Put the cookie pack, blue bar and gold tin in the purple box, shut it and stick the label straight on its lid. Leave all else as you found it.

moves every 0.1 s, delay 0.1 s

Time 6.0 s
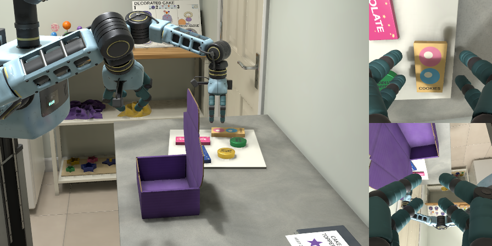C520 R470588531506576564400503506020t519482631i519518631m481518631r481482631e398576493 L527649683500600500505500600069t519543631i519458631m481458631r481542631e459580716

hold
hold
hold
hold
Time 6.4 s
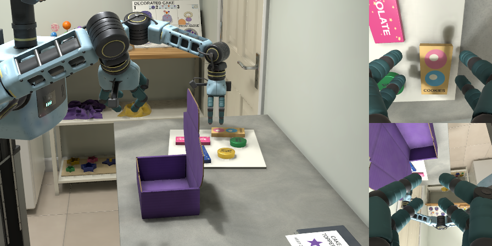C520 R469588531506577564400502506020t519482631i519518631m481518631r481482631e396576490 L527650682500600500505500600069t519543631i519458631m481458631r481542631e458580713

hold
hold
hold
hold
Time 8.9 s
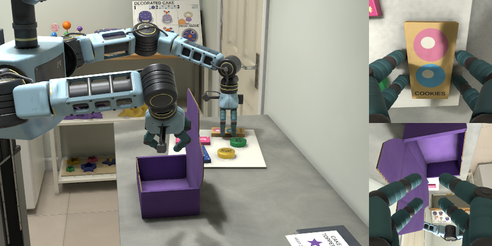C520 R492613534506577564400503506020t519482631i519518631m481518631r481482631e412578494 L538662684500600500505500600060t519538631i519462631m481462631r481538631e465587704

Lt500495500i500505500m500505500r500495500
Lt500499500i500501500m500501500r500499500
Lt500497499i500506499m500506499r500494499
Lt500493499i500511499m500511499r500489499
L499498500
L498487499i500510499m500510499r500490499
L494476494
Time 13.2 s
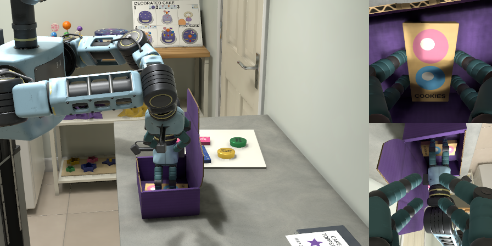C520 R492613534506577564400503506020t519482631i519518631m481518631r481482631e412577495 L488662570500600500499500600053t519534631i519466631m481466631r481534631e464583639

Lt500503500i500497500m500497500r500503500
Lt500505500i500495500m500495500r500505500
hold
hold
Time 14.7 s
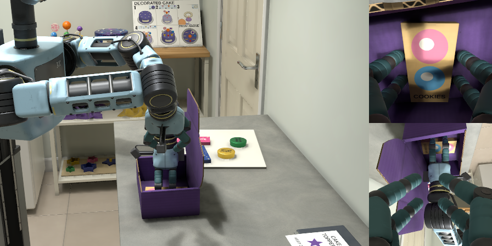C520 R492613534506577564400503506020t519482631i519518631m481518631r481482631e412577495 L488664571500600500499500600064t519540631i519460631m481460631r481540631e464583639

L498444504t500496500i500506500m500506500r500493500
L496441510500503500500t500499500i500501500m500501500r500499500
L491451527500512500500t500496500i500506500m500506500r500494500
L486463546500523500500t500501500i500499500m500499500r500502500
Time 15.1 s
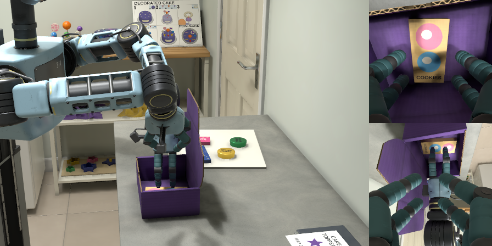C520 R492613534506577564400503506020t519482631i519518631m481518631r481482631e412577495 L488651571500600500499500600059t519538631i519463631m481463631r481537631e464576642

L482475562500531500500
L481482571500535500500
L484488576501537501500
L490492578501538501500
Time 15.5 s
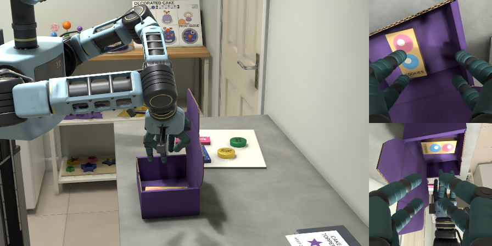C520 R492613534506577564400503506020t519482631i519518631m481518631r481482631e412577495 L484641587501600499526500597059t519538631i519463631m481463631r481538631e466566660

L502496577501538501500
L515499575501538501500
L529503570502538501500
L540507565502539501500
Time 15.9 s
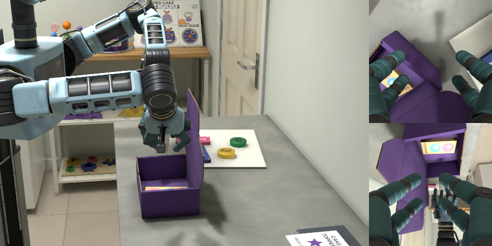C520 R492613534506577564400503506020t519482631i519518631m481518631r481482631e412577495 L483639610501600499562500579060t519538631i519462631m481462631r481538631e466564683

L550513556502539500500
L556519548501539500500
L558527539501538500500
L555534531501536499500e509525498
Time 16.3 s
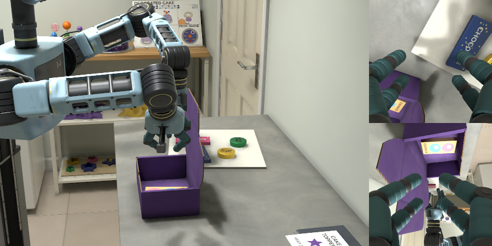C520 R492613534506577564400503506020t519482631i519518631m481518631r481482631e412577495 L497641627500600499588500548060t519538631i519462631m481462631r481538631e465570696

L540539521501526499500e509522493
L524540512
L510530506
L503518503500503499500
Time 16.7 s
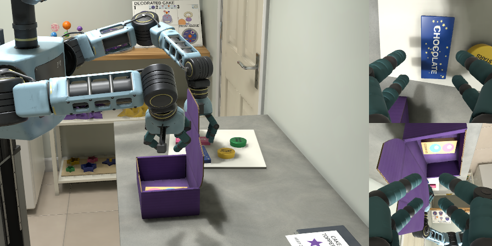C520 R492613534506577564400503506020t519482631i519518631m481518631r481482631e412577495 L511652635499600500598501519060t519538631i519462631m481462631r481538631e467577695

hold
hold
hold
hold
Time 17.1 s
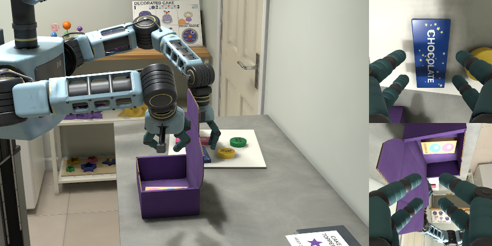C520 R492613534506577564400503506020t519482631i519518631m481518631r481482631e412577494 L512657636500600500599500516060t519538631i519462631m481462631r481538631e468579695

hold
L499500501
hold
L499501501
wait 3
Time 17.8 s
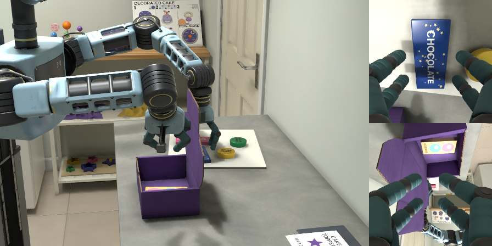C520 R492613534506577564400503506020t519482631i519518631m481518631r481482631e412577495 L512657636500600500599500516060t519538631i519462631m481462631r481538631e468579695

hold
L499507501
L499514501500499500500t500495500i500505500m500505500r500495500
L499518501
L499517501t500495500
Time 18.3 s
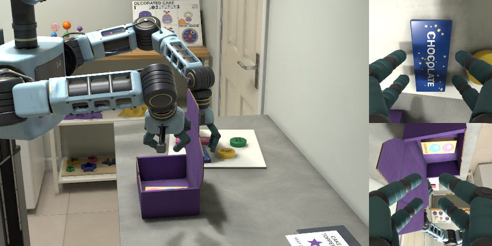C520 R492613534506577564400503506020t519482631i519518631m481518631r481482631e412577495 L512660636500600500599500516057t519536631i519464631m481464631r481537631e468580695

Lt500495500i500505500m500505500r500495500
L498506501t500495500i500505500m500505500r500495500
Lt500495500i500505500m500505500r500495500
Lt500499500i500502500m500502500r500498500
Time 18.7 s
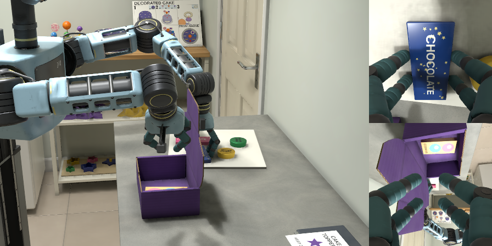C520 R492613534506577564400503506020t519482631i519518631m481518631r481482631e412577495 L512663636500600500599500517047t519532631i519468631m481468631r481532631e469582694

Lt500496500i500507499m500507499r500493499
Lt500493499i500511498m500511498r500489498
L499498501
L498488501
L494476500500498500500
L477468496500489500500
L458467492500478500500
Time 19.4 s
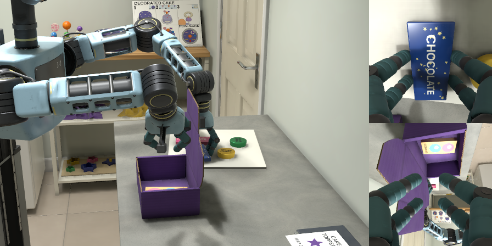C520 R492613534506577564400503506020t519482631i519518631m481518631r481482631e412577495 L512661636500600500599500517046t519531631i519469631m481470631r481531631e468581695

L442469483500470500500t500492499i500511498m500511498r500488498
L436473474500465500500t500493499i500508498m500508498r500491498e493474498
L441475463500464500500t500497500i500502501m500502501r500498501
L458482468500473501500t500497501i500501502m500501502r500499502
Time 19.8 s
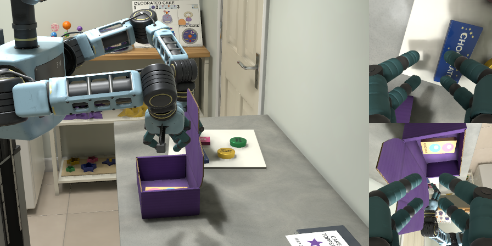C520 R492613534506577564400503506020t519482631i519518631m481518631r481482631e412577495 L498651631501600500591499542027t519523630i519480629m481480629r481520629e465574698

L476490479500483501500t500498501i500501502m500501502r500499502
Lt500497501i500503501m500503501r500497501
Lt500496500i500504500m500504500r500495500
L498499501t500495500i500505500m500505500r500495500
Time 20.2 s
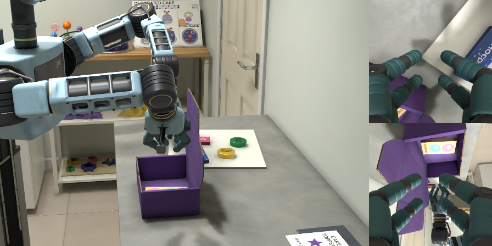C520 R492613533506577564400503506020t519482631i519518631m481518631r481482631e412577495 L488647623501600501578499562021t519519631i519482631m481482631r481518631e466569693

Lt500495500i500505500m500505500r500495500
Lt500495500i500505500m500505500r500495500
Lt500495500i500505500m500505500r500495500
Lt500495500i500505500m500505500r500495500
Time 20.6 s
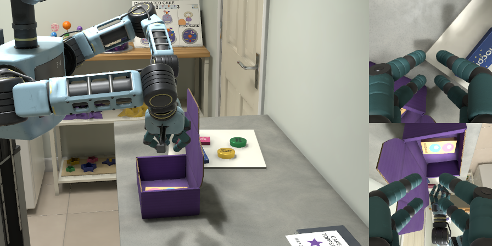C520 R492613534506577564400503506020t519482631i519518631m481518631r481482631e412577495 L487646623500600500578500563010t519514631i519487631m481487631r481513631e466569693

Lt500495500i500505500m500505500r500495500
Lt500499500i500499500m500499500r500501500
L508503510500507499500t500516500i500484500m500484500r500516500
L521506522500518498500t500528500i500471500m500471500r500529500
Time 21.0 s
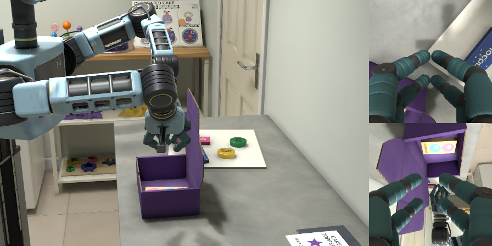C520 R492613534506577564400503506020t519482631i519518631m481518631r481482631e412577495 L487646623500600500578500563000t519508631i519492631m481492631r481508631e466569693

L537508529500527498500t500527500i500473500m500473500r500527500
L549508530500532498500
L553509526500532498500
L549511521500530497500
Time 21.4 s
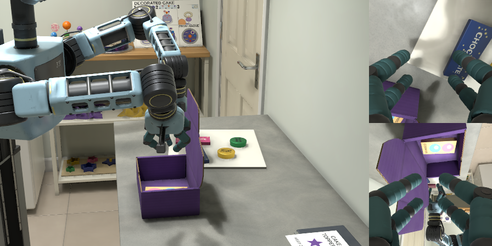C520 R492613534506577564400503506020t519482631i519518631m481518631r481482631e412577495 L496648629502600500590499544055t519536631i519465631m481465631r481534632e465573697

L537518515500522497500
L522524509r500501500
L511523505500506499500
hold
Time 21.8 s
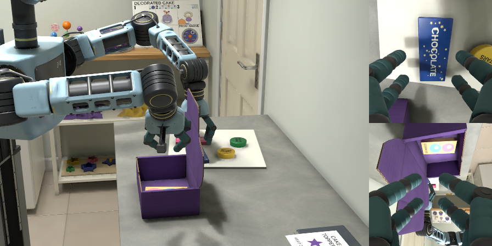C520 R492613534506577564400503506020t519482631i519518631m481518631r481482631e412577494 L510653635503600499598497519060t519538631i519462631m481462631r481538631e467578697

L501507501
hold
hold
hold
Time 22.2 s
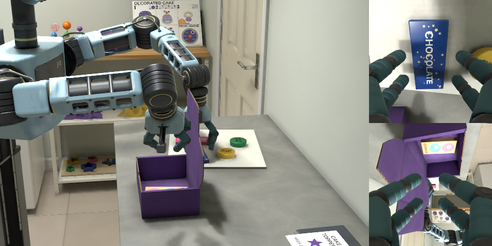C520 R492613534506577564400503506020t519482631i519518631m481518631r481482631e412577494 L511657635503600499599497517060t519538631i519462631m481462631r481538631e467580697

L498502500501499501500
L498504499501499503500
L498508499501499504500
L499512500t500495500i500505500m500505500r500495500
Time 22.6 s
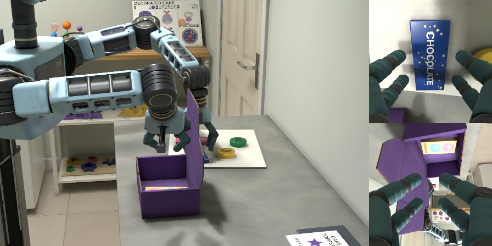C520 R492613534506577564400503506020t519482631i519518631m481518631r481482631e412577495 L510658635502600500598498518060t519538631i519462631m481462631r481538631e468580696

L499514501
L499514501t500495500i500505500m500505500
Lt500495500i500505500m500505500r500495500
L499505501t500495500i500505500m500505500r500495500
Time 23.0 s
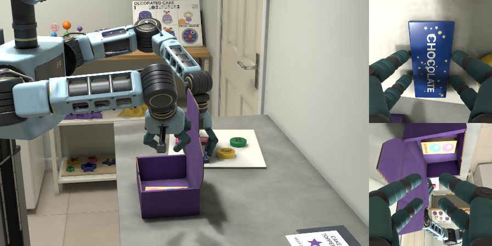C520 R492613534506577564400503506020t519482631i519518631m481518631r481482631e412577495 L510662635500600500598500518051t519533631i519467631m481467631r481534631e469582695

Lt500495500i500505500m500505500r500495500
Lt500498499i500503499m500503499r500497499
Lt500495499i500508499m500508499r500492499
Lt500493499i500511498m500511498r500489498
L499498501t500493499
L498488501
L494477500500498499500
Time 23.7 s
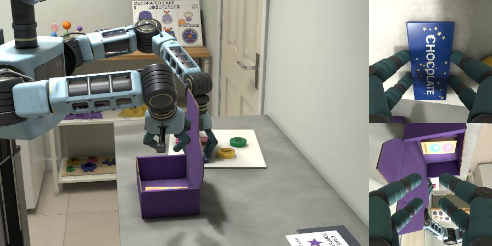C520 R492613534506577564400503506020t519482631i519518631m481518631r481482631e412577495 L510663635500600500598500518046t519531631i519469631m481469631r481531631e469583694

L477471497500489499500e493480507
L457471492500478500500
L443473483500469500500
L439474473500465501500
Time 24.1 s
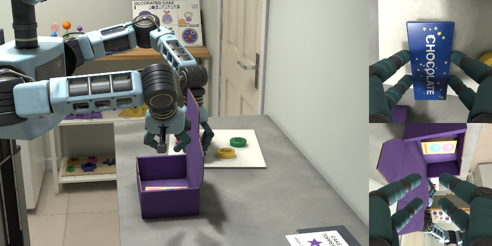C520 R492613534506577564400502506020t519482631i519518631m481518631r481482631e412577495 L505656634501600500596499526046t519531631i519469631m481469631r481531631e467578697

L444473461500463501500
L452473450500462501500
L462474440500462501500
L472476433500462501500
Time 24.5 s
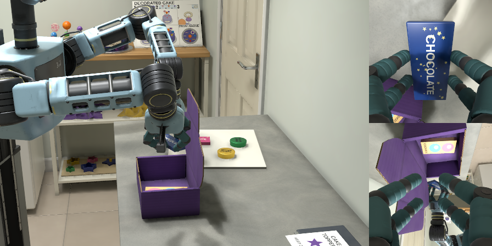C520 R492613534506577564400503506020t519482631i519518631m481518631r481482631e412577495 L489648623501600500580499560046t519531631i519469631m481469631r481531631e466570693

L481481428499462501500
L489485424499462500500e501493428
L496492423499462500500e497499424
L503496422499463500500
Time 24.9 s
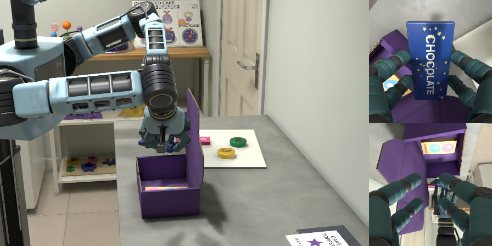C520 R492613534506577564400503506020t519482631i519518631m481518631r481482631e412577495 L482641602500600501549499587046t519531631i519469631m481469631r481531631e468566674

L509502423498463500500
L513505427498465499500
L510505446498474499500
hold
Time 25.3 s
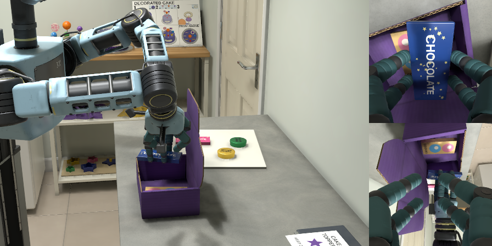C520 R492613534506577564400503506020t519482631i519518631m481518631r481482631e412577495 L485641578499600501512499599046t519531631i519469631m481469631r481531631e465569650

hold
L500499497
hold
hold
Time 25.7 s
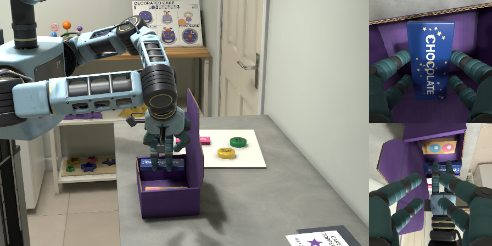C520 R492613534506577564400503506020t519482631i519518631m481518631r481482631e412577495 L486642571500600500499500600046t519531631i519469631m481469631r481531631e463572642

hold
L503514501
L506529503
L506543503
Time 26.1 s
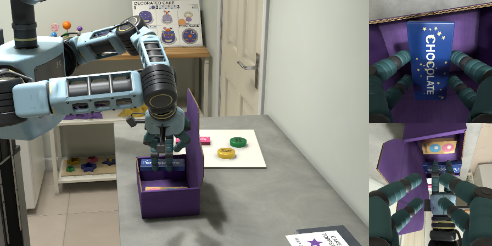C520 R492613533506577564400503506020t519482631i519518631m481518631r481482631e412577495 L487643570500600500499500600046t519531631i519469631m481469631r481531631e463573642

L504548503
L501540502
L499528501t500495500i500508499m500508499r500493499
L499516501t500498500i500503500m500503500r500498500
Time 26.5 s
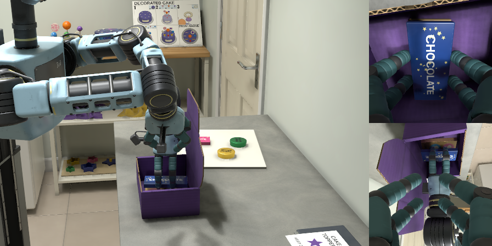C520 R492613534506577564400503506020t519482631i519518631m481518631r481482631e412577495 L488656571500600500499500600046t519531631i519469631m481469631r481531631e464580641

Lt500501500i500499500m500499500r500501500
L499503502t500503500i500497500m500497500r500503500
Lt500504500i500496500m500496500r500504500
hold
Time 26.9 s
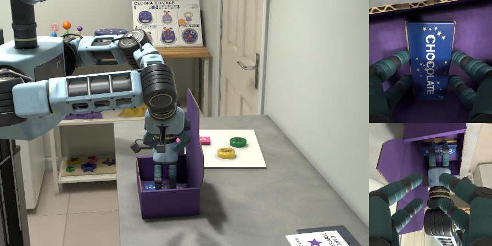C520 R492613534506577564400503506020t519482631i519518631m481518631r481482631e412577495 L488660570500600500499500600049t519532631i519467631m481467631r481533631e465582640

hold
Lt500501500
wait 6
L499478502
L499458504t500504500i500496500m500496500r500504500
